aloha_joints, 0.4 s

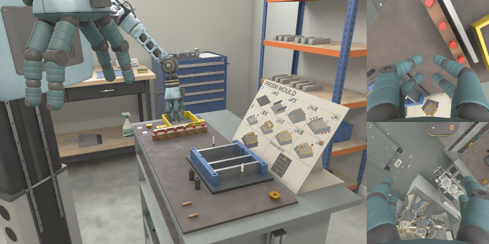R joints -43 133 60 104 -59 89 138, 429 -195 456, 0 0 -100, 0 100 0, 112, tips 19 -66 131, 19 66 131, -19 66 131, -19 -66 131. L joints 68 126 -118 116 -83 37 79, 162 513 118, 17 -15 -97, -16 97 -18, 15, tips 19 16 131, 19 -16 131, -19 -16 131, -19 16 130. Torso joints 890. Base. Camera 709 -457 539, -44 82 -37, 89 46 -3
[1.187, 2.196, -2.051, 2.022, -1.444, 0.643, 1.371, 0.13, 0.019, 0.016, 0.131, 0.019, -0.016, 0.131, -0.019, -0.016, 0.131, -0.019, 0.016, 0.130, -0.757, 2.315, 1.040, 1.813, -1.028, 1.561, 2.411, 1.00, 0.019, -0.066, 0.131, 0.019, 0.066, 0.131, -0.019, 0.066, 0.131, -0.019, -0.066, 0.131, 0.890, 0.000, 0.000, 0.000]

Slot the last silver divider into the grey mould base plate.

[1.295, 2.285, -2.260, 1.809, -1.133, 0.628, 1.474, 0.13, 0.019, 0.016, 0.131, 0.019, -0.016, 0.131, -0.019, -0.015, 0.131, -0.019, 0.016, 0.130, -0.759, 2.318, 1.040, 1.809, -1.029, 1.560, 2.410, 1.00, 0.019, -0.066, 0.131, 0.019, 0.066, 0.131, -0.019, 0.066, 0.131, -0.019, -0.066, 0.131, 0.891, 0.000, 0.000, 0.000]
